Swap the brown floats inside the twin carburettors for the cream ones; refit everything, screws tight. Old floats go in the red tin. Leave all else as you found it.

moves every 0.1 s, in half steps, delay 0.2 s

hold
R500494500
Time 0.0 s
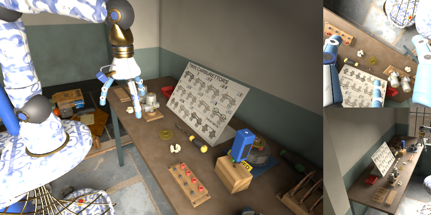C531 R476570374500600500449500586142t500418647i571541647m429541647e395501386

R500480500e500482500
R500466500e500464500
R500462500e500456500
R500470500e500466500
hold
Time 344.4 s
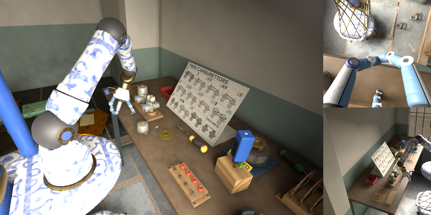C531 R442630449466590471479522595069t500502640i509507643m401557625e461522403

R506486498m501500500
hold
Rm501499500
hold
hold
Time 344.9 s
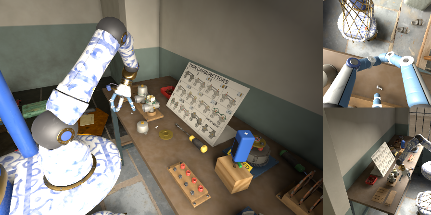C531 R444626448466588468474524594068t500502640i509507643m403556627e462521403

R500506500
R500510500m497502497
R500512500
R499512498
R499512498
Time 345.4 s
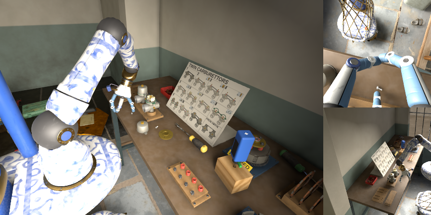C531 R444627448466588468474524594066t500502640i509507643m405555629e462522403

R499512498
R497508497
R495504497
R491500496m498501498
R488498495m497502497
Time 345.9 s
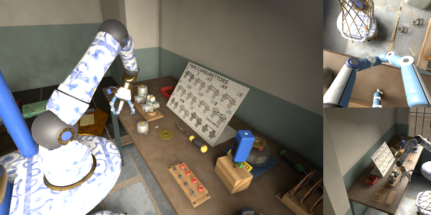C531 R443630448466588468474524594067t500502640i509507643m404556628e462523404

R493490498m496503496
R500482500m498501498
R502476501m501499501
R502474501
R502484501
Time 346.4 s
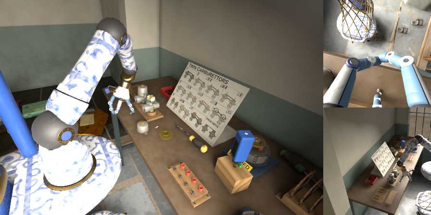C531 R442628447466589468474524594070t500502640i509507643m400558625e461521403

hold
R500500500
hold
R501498498t500492502i502500500m528484519
R508496492499508496500t500466506i524513504m563464521
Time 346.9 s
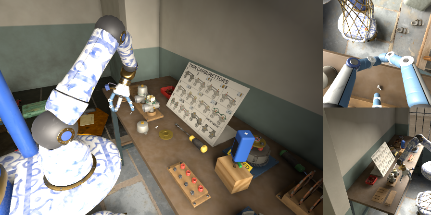C531 R442625447466588468474524594068t500502640i509507643m403556627e461520402

R515492486499518490500t500462506i529516504m553470516
R524486475499528482500t500466504i526516503m532482502
R534482466497538476500t500479501i515508501
R541480462497546474500i506504500
R547482460499550473500t500496500i502501500
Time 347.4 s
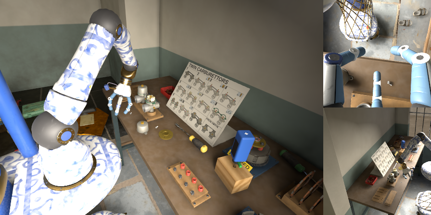C531 R448622442471592474497527596072t500458647i538522647m460523647e458513396

R550488463501552473500
R552494469503552472500
R555502474503552474500
R558508478506552478500
R561512479509554479500
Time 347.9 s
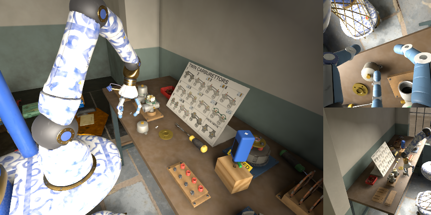C531 R462620434485598486549520585076t500454647i540523647m461523647e452504385

R559512481509552479500
R551510484508546483500
R542510486507538488500
R530508489506528490500
R517504495504516493500
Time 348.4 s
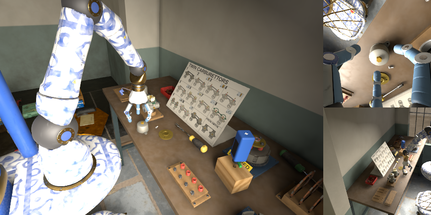C531 R477623429497600497583504555076t500454647i540523647m461523647e450502381

R508500498503508497500
hold
hold
hold
R498516501500498500500
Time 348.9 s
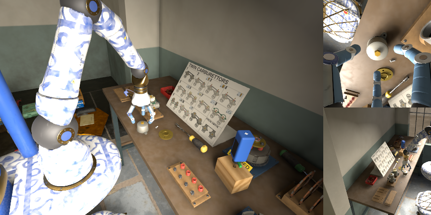C531 R480624429500600500588500548076t500454647i540523647m461523647e450502380

R498534501500496500500
R501542502
R501540502
R500536500
R500530500
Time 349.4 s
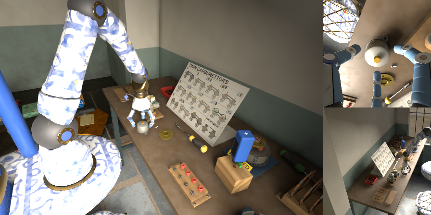C531 R479632429500600500587500550076t500454647i540523647m461523647e453505385

R500516500
hold
R499500498
hold
R500500500t500503500i498498500m502498500
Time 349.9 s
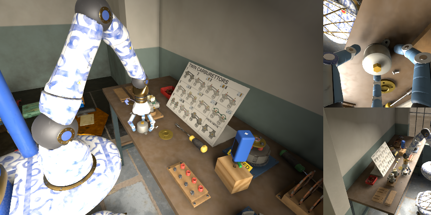C531 R479636429500600500587500550076t500454647i540523647m461523647e455507388

Rt500509500i493496500m507496500
Rt500512500i489494500m510494500
Rt500511500i489494500m510494500
Rt500506498i493496498m506496498
Rt500516495i481489493m519489493
Rt500525489i470482484m531482484
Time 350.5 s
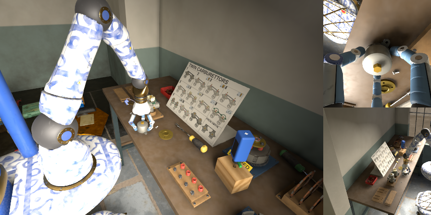C531 R479636429500600500587500550053t500466647i530518647m469517646e455507388

R500496500t500527489i468481483m533481483
R500492500500498500500t500525490i469482484m531482484
R500480500500490500500t500524490i470483484
R501464502500480500500t500523491i471483485m529483486
R502442501500466500500i471484486
R503424503498454501500t500522491m529484486
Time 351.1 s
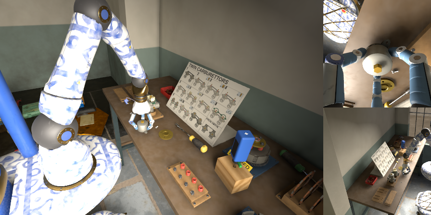C531 R479633429500600500584500554050t500468646i529517646m471517646e454505385

R503412510498446501500i472484486
R505412519500442500500m528484486
R510424528500440500500
R515436537498440501500
R517446547498440501500
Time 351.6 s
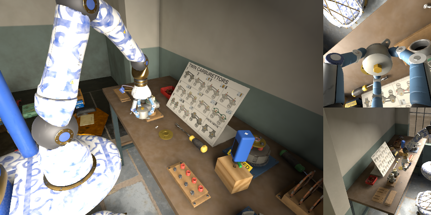C531 R480612432500600500550500587050t500468646i529517646m471517646e449499375

R519452553500440500500
R521460559500440500500
R520470563500440500500
R517482570500440500500
R516492572500442500500
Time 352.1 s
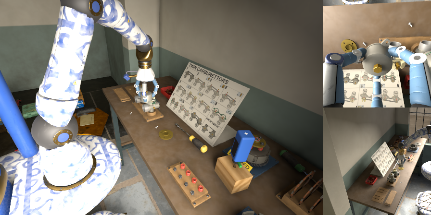C531 R485599446500600499495501600050t500468646i529517646m471517646e455503380

R513502563500452500500
R511510547502466499500
R506520523502482499500
R502526508502494499500
R501518502
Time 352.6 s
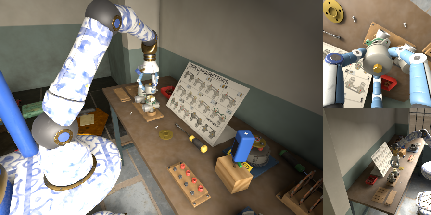C531 R489599462500600499453501588050t500468646i529517646m471517646e462511390

hold
hold
hold
R498510501502500499500i471485486m529483486
R498520499
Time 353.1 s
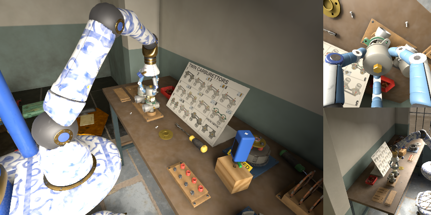C531 R489602463500600500452500588050t500468646i529517646m471517646e462512391

R499526498
R500530500
R500530500
R500526500
R500520500
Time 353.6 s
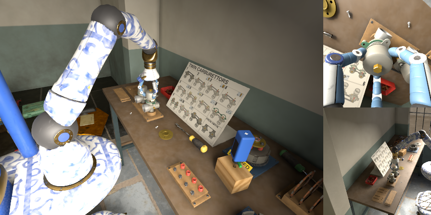C531 R489609463500600500452500588050t500468646i529517646m470517646e463513392

R500514500
hold
hold
hold
R500500500
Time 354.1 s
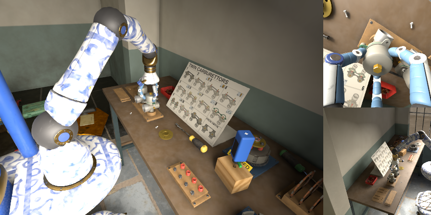C531 R489612463500600501452500588051t500468646i529517646m470517646e464514393

Rt500512496i483491494m517491494
Rt500501500i498499500m502499500
Rt500499500i501500500m499500500
Rt500499500i501501500m499501500
Rt500499500i501501500m499501500
Rt500498500i502501500m499501500
Rt500491500i507504500m493504500
Rt500489500i509505500m492505500
Rm494504500
Ri504502500
Ri501500500
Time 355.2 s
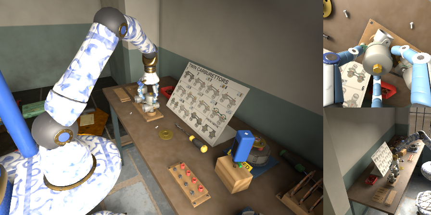C531 R489612463500600500452500588071t500456646i538522647m462522646e464514393

hold
R500494500
R500482500
R499468498
R499458498
R500456500
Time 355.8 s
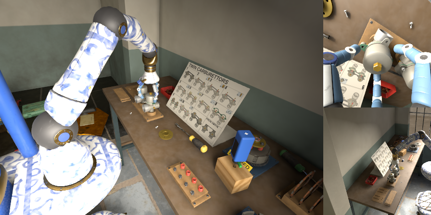C531 R489610463500600500452500588076t500454646i540523647m461523646e463513392

R500466500
R500478500
hold
hold
hold
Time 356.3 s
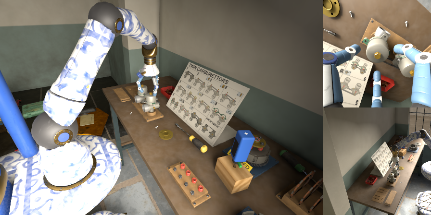C531 R489601463500600501452500588076t500454646i540523647m461523646e462511390

Rt500498501i501501501m498501501
Rt500490502i508505502m491505502
Rt500480503i519511502m481511502
Rt500470500i526515500m474515500
Rt500473498i523513498m477513498
Rt500485497
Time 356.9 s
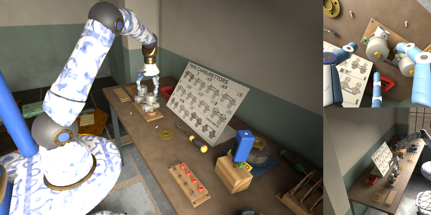C531 R489601463500600500452500588106t500439649i553531649m447531649e462511390

hold
hold
hold
R496498499501508502500t500510500i496498500m504498500
R489498497501520502500t500513500i491495500m509495500
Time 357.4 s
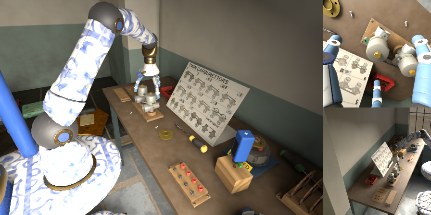C531 R489601463500600500452500588142t500418646i571541647m429541647e462511390

R481496497500534500500t500512500i491494500m510494500
R472496497500546500500t500507500i491495499m509495499
R468494496500556500500t500505500i491495499m509495499
R467494495500562500500t500504500i491495500m510494500
R465494495500564500500t500505500i490494500m511494500
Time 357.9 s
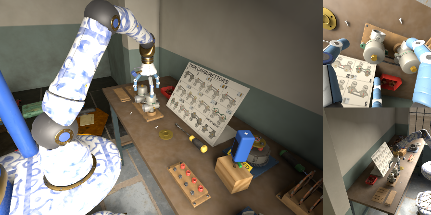C531 R484601462500600501480499598118t500434647i559534647m442534647e457509389

R465496495500562500500t500506500i490494500m511494500
R467498495501562502500t500507500i490494500m510494500
R468500496501564502500t500508500i490494500m510494499
R468504498500564500500t500508500i490494496m510494495
R470508498498562501500t500508500i490494492m510494491
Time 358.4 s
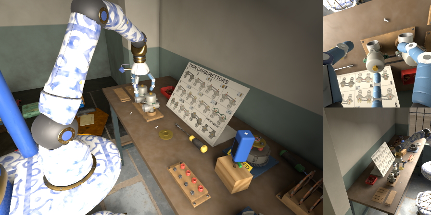C531 R475600461500600501539499592089t500443647i544525647m457525646e450506388

R473510499500562500500t500508500i489494488m511494488
R475514501500564500500t500510496i490494490m510494491
R475518501500564500500t500512492i490495494m509494495
R477520500500562500500t500512488i491495497m509495498
R477524500501562502500t500512490i494497499m505497499
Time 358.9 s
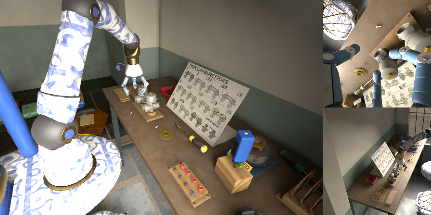C531 R467603461500600500584500554054t500457645i527516634m474515634e445505390

R480526502501564502500t500509494i495497500m504498500
R480528503500564500500t500507498i497498500
R480528503500562500500t500505499
R482528503500562500500t500505500
R484528502500562500500t500505500
